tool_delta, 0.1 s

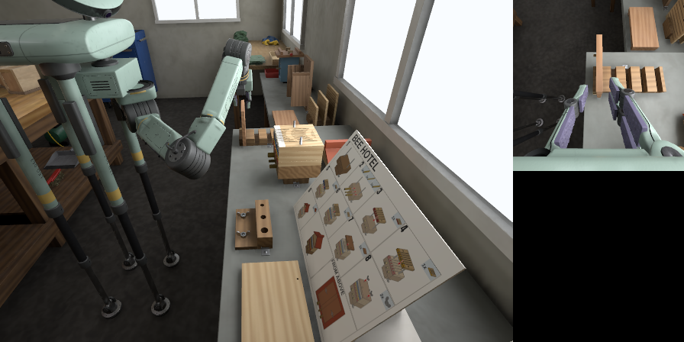R -65 353 1010, -3 82 57, 100 0 4, 35. Base. Camera 568, -1 56 83, 100 2 0

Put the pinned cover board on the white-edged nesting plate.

R495502526500500500493 B500500500
